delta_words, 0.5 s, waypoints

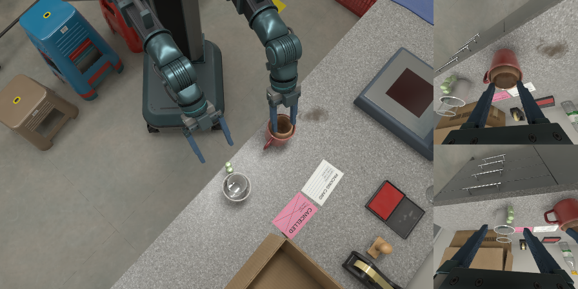R -9 807 215, 34 77 -54, 85 0 53, 80. L 187 833 299, 16 88 -44, 92 3 39, 48. Camera 947, -1 96 27, 100 1 0

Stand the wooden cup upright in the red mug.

R right 1 down 1 near 1 tipaway 0 L left 1 down 5 near 1 tipaway 3 tipright 3 open 1
